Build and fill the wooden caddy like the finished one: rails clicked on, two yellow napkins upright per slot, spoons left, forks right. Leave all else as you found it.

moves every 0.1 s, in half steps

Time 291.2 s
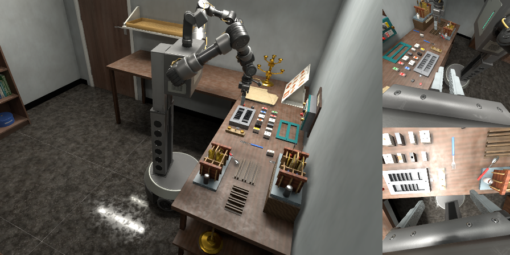C536 R596695597500600500475500403110e562583560 L592648725485560422402502520015e528590771

R509504486501518499460
R518508472503538497460
R529514458506556494460e514532440
R535520450506566494460e522550421
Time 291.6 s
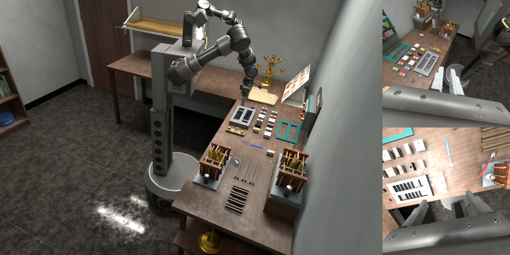C536 R599696592502600502454503411084e564586554 L592648725485560422402502520015e528590771

R539522449507570493460e520556420
R539524451507572493460e516556427
R539528454507572493460e514558434
R541530456509572495460
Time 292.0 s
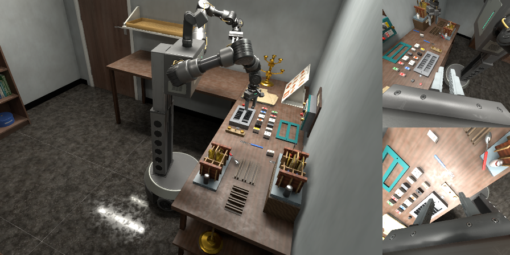C536 R607702582508600505417509445053e568598539 L593648725485560422402502520015e528590771

R543532456510570493471
R543534456509572492500
R543536456510570490500
R546536459512570492500
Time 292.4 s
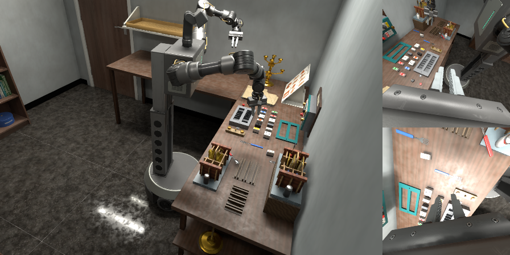C536 R616708573515599506402516493024e569608531 L592648725485560422402502520015e528590771

R546538459513570490500
R549540459512570489500
R548542457512570489500
R548544457514570489500
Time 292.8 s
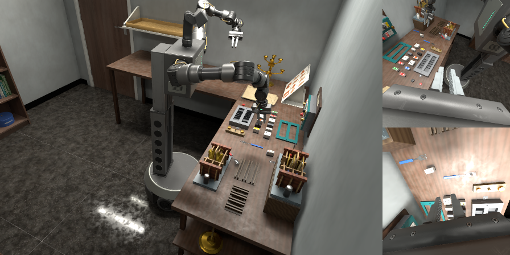C536 R626717565524597504411520542024e571618525 L592648725485560422402502520015e528590771

R548544457516570488500
R549546456514570486500e505552487
R548546454514570486500e506548494
R546546456513568485500e504556493
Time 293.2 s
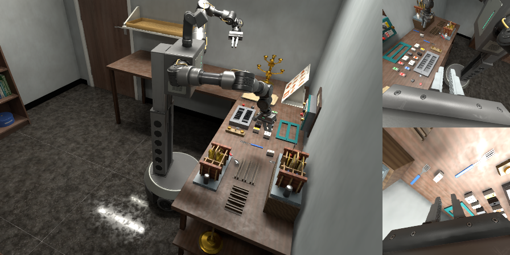C536 R636726556533594500444520581024e572629523 L592648725485560422402502520015e528590771

R545548454515568483500e504562493
R542550454516568482500e503562494
R539552451516568482500
R537550451516568479500
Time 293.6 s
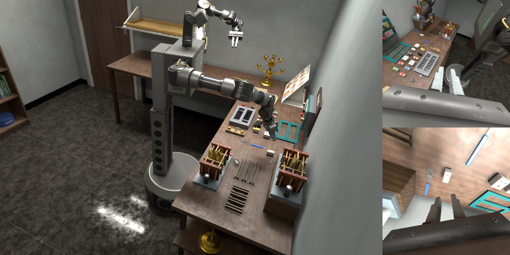C536 R645736547542590492490513599024e572641522 L592648725485560422402502520015e528590771

R531554448516568479500
R530556447513564479500
R527568444510548485500
R524576444506530489500
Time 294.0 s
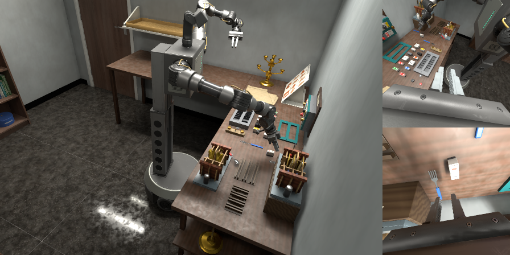C536 R651748536547586481534502594024e572655523 L592648725485560422402502520015e528590771

R517566454503514494500
R511548468
R506522486
R500508497
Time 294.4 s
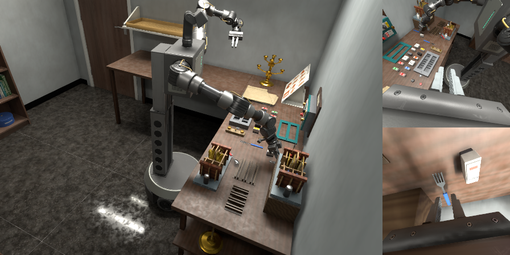C536 R653759528548585479540500592024e571664525 L593648725485560422402502520015e528590771

hold
hold
hold
R501500499
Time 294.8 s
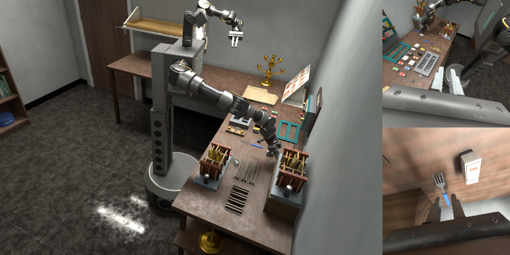C536 R653759528548585479540500592024e571664525 L592648725485560422402502520015e528590771

R503504497
R503508497
R504510496
R504510493
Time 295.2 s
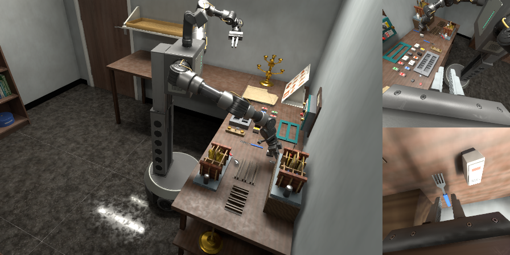C536 R654760528548585479540500592024e572666526 L592648725485560422402502520015e528590771

R504510493
R503510494
R504508496
R503508494
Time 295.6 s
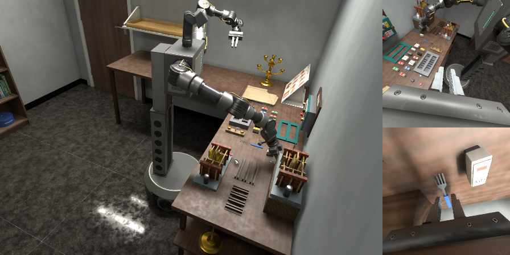C536 R655762527548585479540500592024e572667528 L592648725485560422402502520015e528590771

R503510494
R503512494
R502514496501500499500
R500514497
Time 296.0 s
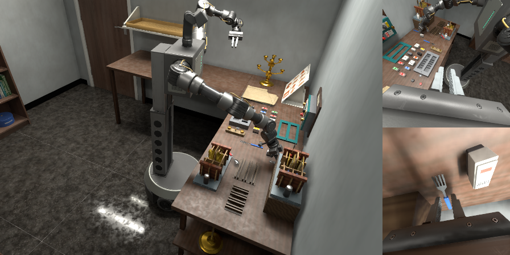C536 R656764526549585479540500592024e572669529 L592648725485560422402502520015e528590771

R499514496
R499514496
R500512494
R499510496
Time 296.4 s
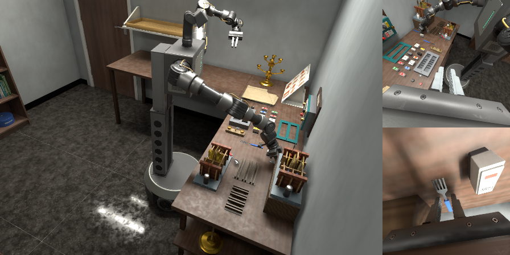C536 R656766526548585478540501592024e572671531 L592648725485560422402502520015e528590771

hold
hold
R499502496501498499476
hold
hold
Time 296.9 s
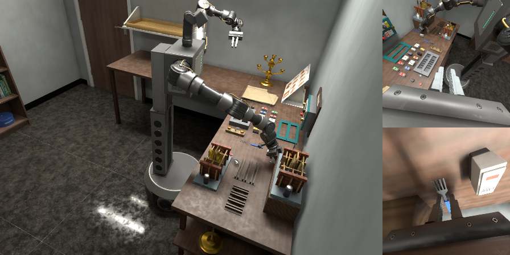C536 R656766526549585478539501592010e572672531 L592648725485560422402502520015e528590771

hold
hold
hold
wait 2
R493480504
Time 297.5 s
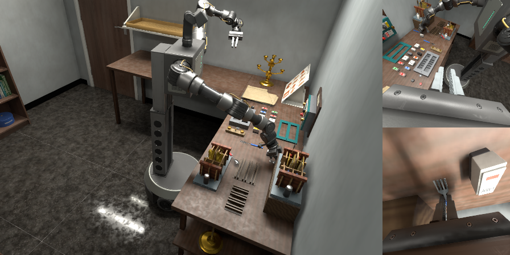C536 R656766526549585478539501592005e572672531 L592648725485560422402502520015e528590771

R488456511504502499500
R483422511506504500500
R479406507504506504500e498422458
R476384498503508506500e495408457
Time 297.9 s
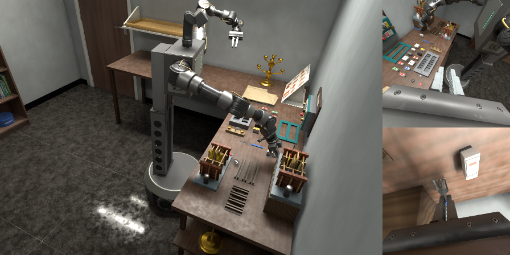C536 R653753528548585480541498591005e571660522 L593648724485560422402502520015e528590771

R475372497504510507500e491406462
R473366492505512509500e488406467
R472366491504512510500e489406480
R472366491504510510500
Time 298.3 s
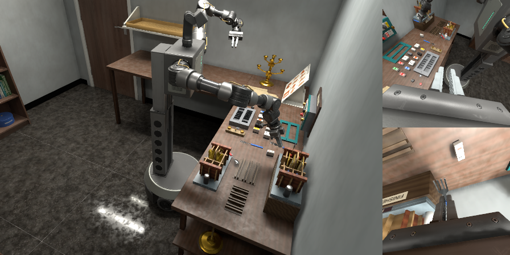C536 R647727527542588479548498588005e568642515 L592648725485560422402502520015e528590771

R472364491504512510500
R466366491507514510500
R454376486510520513500e478410494
R423406477518532519500e464406485
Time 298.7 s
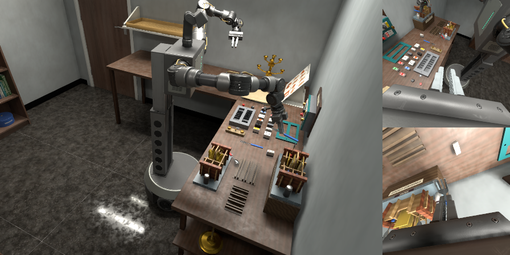C536 R640701524534592479557498582005e564624512 L593648725485560422402502520015e528590771

R392440471526544525500e450408476
R369472464532552528500e437434458
R361490461536556529500e428456445
R358502461539558529500e418480432
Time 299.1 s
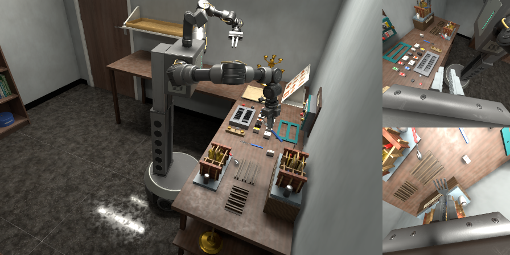C536 R617693518513599491581495558005e552610504 L592648725485560422402502520015e528590771

R361502464542558526500e406504419
R364500467543558519500e385526405
R365498469546558514500e362542402
R366498467546558508500e346554412
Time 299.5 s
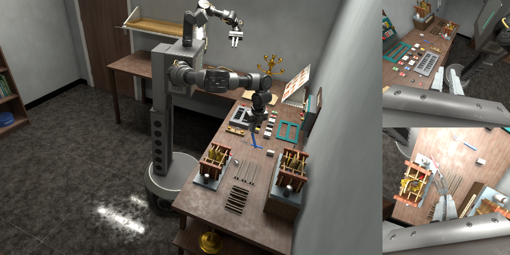C536 R590693511501598518598495521005e529614486 L593648725485560422402502520015e528590771

R369498467548558507500
R375508467547556503500
R382526469545554501500
R396556472540548498500
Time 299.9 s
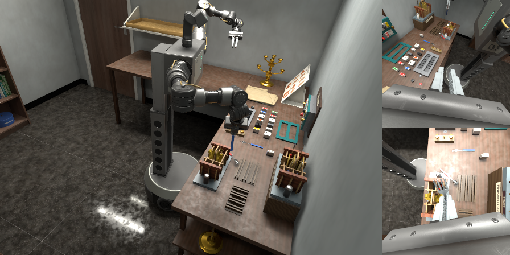C536 R564695504512588546598497480005e494630473 L592648725485560422402502520015e528590771

R417578477533538497500
R442582483523528495500
R461570488513520496500
R480554494506512497500
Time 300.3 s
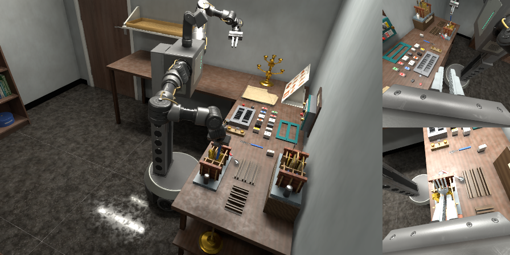C536 R551710501526578557591500459005e473644473 L592648724485560422402502520015e528590771

R490538498
R499520499
R499508499500500500500
hold
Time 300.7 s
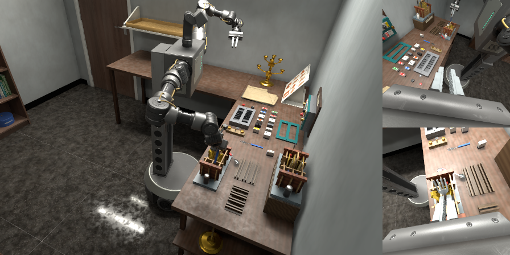C536 R550716500527578557590500457005e471645473 L592648725485560422402502520015e528590771

hold
hold
R503512497499494501500
R506526494499488501500
R504546493
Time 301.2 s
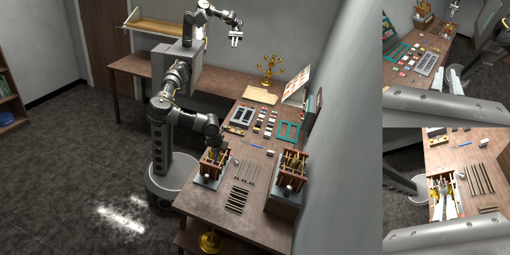C536 R550718500525578558592500461005e474644473 L592648725485560422402502520015e528590771

R500562492
R495570491
R495564491500500500500
R496552493
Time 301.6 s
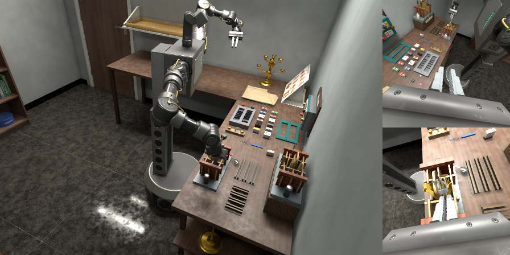C536 R550730498523578558592501462005e479645472 L592648725485560422402502520015e528590771

R497540494
R499530496
R499524496
R499514499
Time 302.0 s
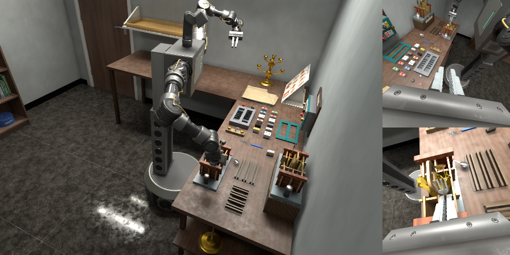C536 R549738497523578558593501462005e482646472 L592648725485560422402502520015e528590771

hold
hold
hold
R500500500500500500510
hold
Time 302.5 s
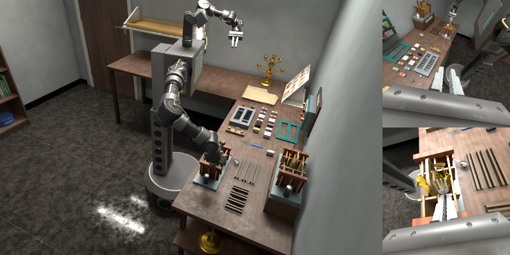C536 R549739497523578558592501462006e483646472 L592648725485560422402502520015e528590771

hold
hold
R499494496
R495484486
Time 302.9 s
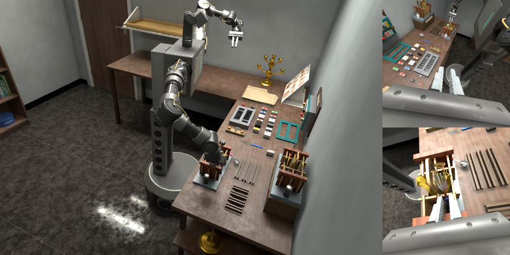C536 R549738496523578558593501462015e483646472 L592648725485560422402502520015e528590771

R491476479
R491476479
R493484487
R497494494
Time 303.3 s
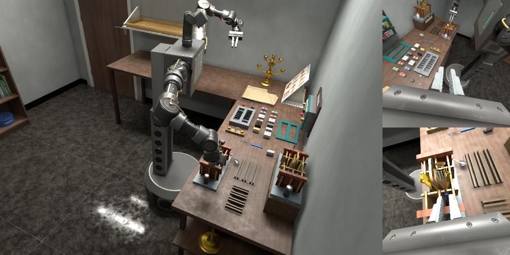C536 R548734493524578558592500462015e480645472 L592648725485560422402502520015e528590771

hold
hold
R500500500
R500494500500500500509
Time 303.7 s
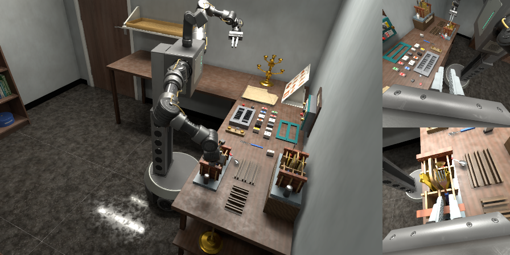C536 R548734493523578558592501462015e480645472 L592648725485560422402502520015e528590771

R500472500
R500442500
R501408501501500501500
R505384509504504504500
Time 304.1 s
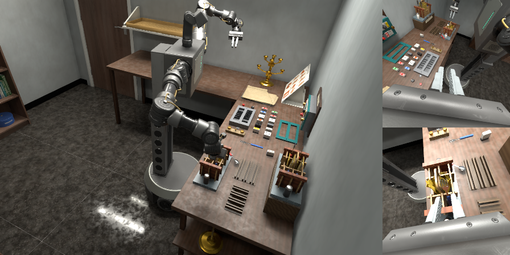C536 R548720493523578558592501461024e476644473 L592648725485560422402502520015e528590771

R521376527519512515500
R534380547533522526500
R543390556540528539500
R541400555540532548500
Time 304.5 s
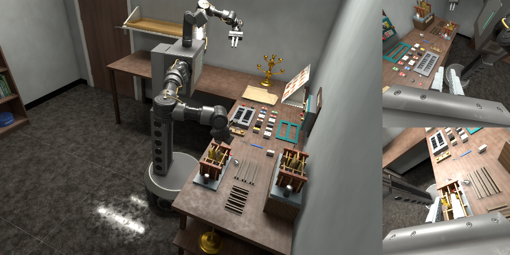C536 R554697502519569570582528450024e479641472 L592648725485560422402502520015e528590771

R537416548535532555500
R534432542531530559500
R536452535524530560500e568466504
R539468529518530563500e568456507
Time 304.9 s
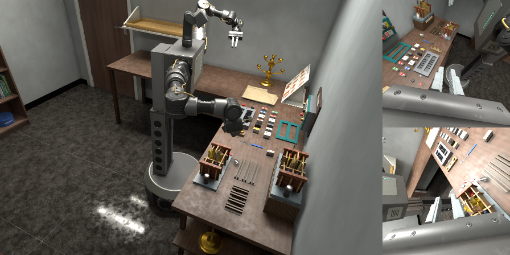C536 R561685509509560579550566444024e492635472 L592648725485560422402502520015e528590771

R539484524514528564500e569454509
R541498522510528565500
R542512521504530565500
R545526521501530565500e579492516
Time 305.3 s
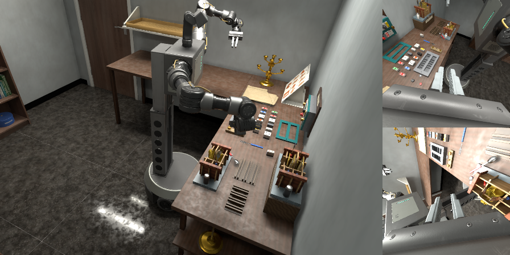C536 R570685514499558582504582443024e507629475 L592648725485560422402502520015e528590771

R543540519496530565500e580494520
R543552519493530565500
R541566522490530565500
R539578524489530563500e587532533
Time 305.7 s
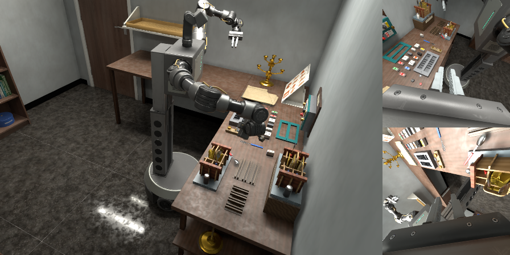C536 R578696518489559580456569443024e525630480 L592648725485560422402502520015e528590771

R533592523484528562500e585534535
R529604525479528562500e587544542
R522614529475526560500e585560546
R515624530473526559500e581572553
